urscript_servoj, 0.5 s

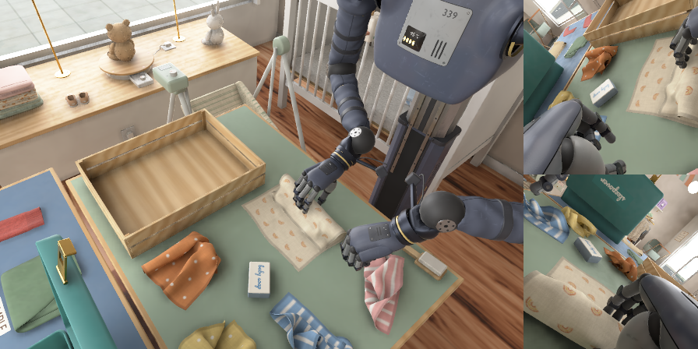R joints -16 14 -50 109 -58 -60 71, 355 -42 837, 37 -3 -93, 93 -6 37, 40, tips 16 11 125, 21 67 126, 3 66 126, -13 65 122, -28 60 109. L joints 17 50 -46 118 41 -53 8, 423 159 907, 0 0 -100, -73 69 0, 13, tips 15 -27 124, 15 -67 125, 6 -43 74, -10 -40 66, -21 -39 59. Torso joints 823. Base. Camera 872 328 1604, -46 -51 -72, -76 65 3
servoj([-0.2731, 0.2371, -0.8770, 1.8998, -1.0080, -1.0535, 1.2457]) # right
rq_move(148) # right
set_thumb([0.016, 0.011, 0.125]) # right
set_index([0.021, 0.067, 0.126]) # right
set_middle([0.003, 0.066, 0.126]) # right
set_ring([-0.013, 0.065, 0.122]) # right
set_little([-0.028, 0.060, 0.109]) # right
servoj([0.2958, 0.8803, -0.7984, 2.0623, 0.7239, -0.9330, 0.1450]) # left
rq_move(221) # left
set_thumb([0.015, -0.027, 0.124]) # left
set_index([0.015, -0.067, 0.125]) # left
set_middle([0.006, -0.043, 0.074]) # left
set_ring([-0.010, -0.040, 0.066]) # left
set_little([-0.021, -0.039, 0.059]) # left
set_torso([0.823])
set_base([0.000, 0.000, 0.0000])

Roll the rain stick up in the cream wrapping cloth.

servoj([-0.1435, 0.2208, -0.8381, 2.0056, -0.5909, -1.2778, 0.9721]) # right
rq_move(187) # right
set_thumb([0.016, 0.035, 0.121]) # right
set_index([0.020, 0.054, 0.122]) # right
set_middle([0.004, 0.058, 0.123]) # right
set_ring([-0.013, 0.061, 0.121]) # right
servoj([0.2967, 0.8794, -0.7988, 2.0610, 0.7245, -0.9331, 0.1443]) # left
rq_move(222) # left
set_index([0.015, -0.066, 0.125]) # left
set_little([-0.022, -0.040, 0.059]) # left
set_base([0.000, 0.000, 0.0004])
